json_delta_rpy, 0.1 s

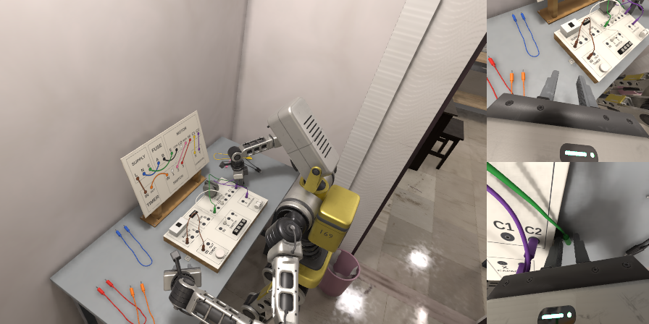R 412 -227 862, -24 -13 -96, 48 -88 0, 21. L 308 399 1019, 48 -57 -66, -77 -64 0, 36. Base. Camera -47 828 1960, 32 -71 -63, -86 -49 12

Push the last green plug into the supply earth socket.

{"right": {"position": {"x": 0.0, "y": 0.1, "z": -0.3}, "grip": 0.00}}
